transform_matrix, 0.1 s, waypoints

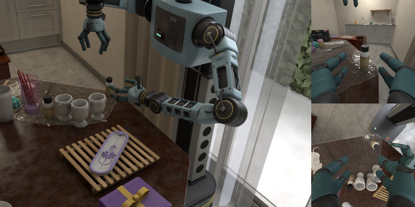R 360 -176 231, 0 0 -100, -60 80 0, 59, tips 19 -38 131, 19 38 131, -19 38 131, -19 -38 131. L 300 -63 80, 24 -96 -11, -97 -24 0, 71, tips 18 44 131, 19 -44 131, -19 -44 131, -19 44 131. Camera 942 1022 786, -52 -67 -52, -82 57 8
right matrix: -0.804 -0.595 0.003 0.360 -0.595 0.804 0.002 -0.176 -0.004 -0.001 -1.000 0.231; gripper: 0.059; thumb: 0.019 -0.038 0.131; index: 0.019 0.038 0.131; middle: -0.019 0.038 0.131; ring: -0.019 -0.038 0.131
left matrix: 0.027 -0.970 0.243 0.300 -0.105 -0.244 -0.964 -0.063 0.994 0.000 -0.109 0.080; gripper: 0.071; thumb: 0.018 0.044 0.131; index: 0.019 -0.044 0.131; middle: -0.019 -0.044 0.131; ring: -0.019 0.044 0.131

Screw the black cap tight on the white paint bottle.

right matrix: -0.798 -0.603 0.004 0.360 -0.603 0.798 0.000 -0.176 -0.003 -0.002 -1.000 0.230; gripper: 0.060; thumb: 0.018 -0.038 0.131
left matrix: 0.027 -0.971 0.239 0.301 -0.099 -0.241 -0.965 -0.029 0.995 0.003 -0.103 0.127; gripper: 0.072
